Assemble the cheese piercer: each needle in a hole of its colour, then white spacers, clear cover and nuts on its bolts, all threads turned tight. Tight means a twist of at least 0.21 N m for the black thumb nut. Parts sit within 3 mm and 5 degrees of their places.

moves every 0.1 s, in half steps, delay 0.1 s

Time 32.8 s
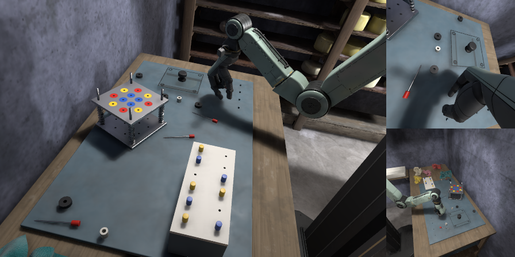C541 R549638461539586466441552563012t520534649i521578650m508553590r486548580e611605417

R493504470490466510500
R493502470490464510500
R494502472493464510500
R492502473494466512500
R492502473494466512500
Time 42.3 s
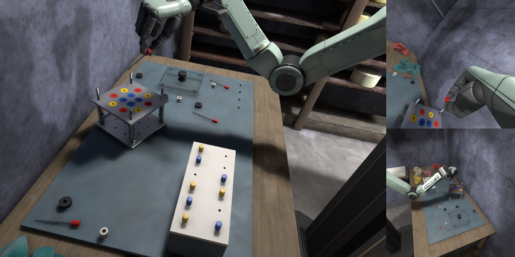C541 R477578420462591481426458448000t517542649i522567650m508553579r486551570e583589421

R453482510483524480500r500501498
R454486512483524480500
R456490511483524480500
R456496511483524480500
R456504511483524478500
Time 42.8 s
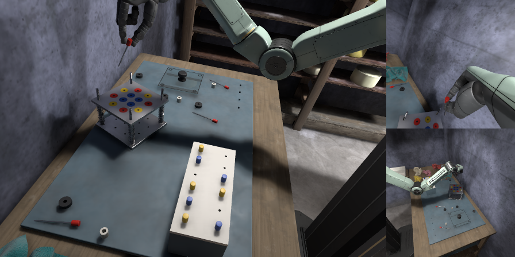C541 R464574422476593471409468474000t517542649i522567651m508554576r486552567e572578423

R458512511483522478500
R461518512483524480500
R464528509483524480500
R469538508483524480500
R473554508486524481500
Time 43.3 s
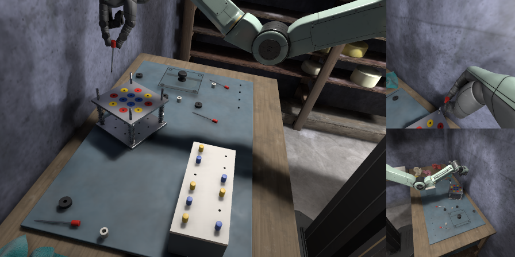C541 R454579425488590459401487499000t517542649i522567651m508554576r486552567e564567424

R479568506486522481500
R488562504490514487500
R495548504495508494500
R501528502t502509498i501492497
Rt502506499i501494498m500500501r500499501
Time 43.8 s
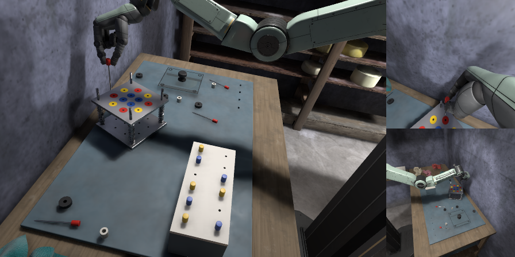C541 R450593426494587451401501514000t517542649i522567651m508554576r486552567e562564423

Rt502505499i501496499m500499503r500499503
Rm500499504r500498504
Rt501506498
Rm500500502r500499502
R501500502
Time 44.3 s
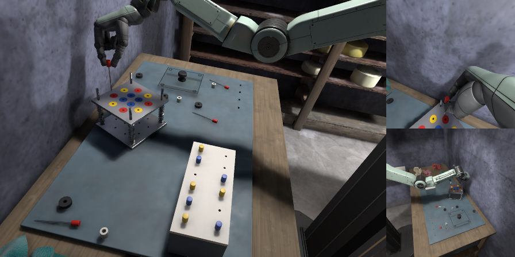C541 R450594426493587452401500514000t517542649i522568651m508553580r486550571e563565423

R504508505
R506514511
R504510509
R501506502
R499508498
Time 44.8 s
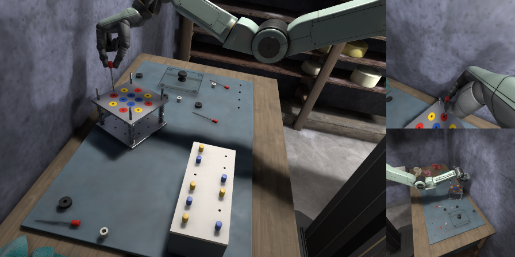C541 R451596427493587452401500514000t517542649i522568651m508553581r486550572e563566424

R500512497
R500510500
R500508500
R501506502
hold
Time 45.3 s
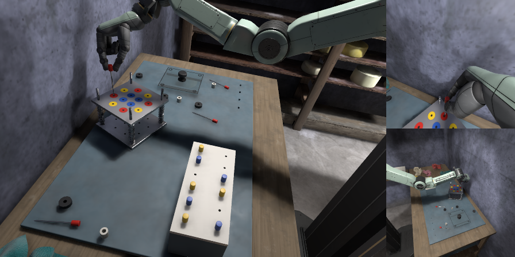C541 R451598427493587452401500514000t517542649i522568651m508553581r486550572e564567424

R500502500
hold
hold
R500520497t501504499i500494498m500500501r500500501
R502540496503500500500
R502550496
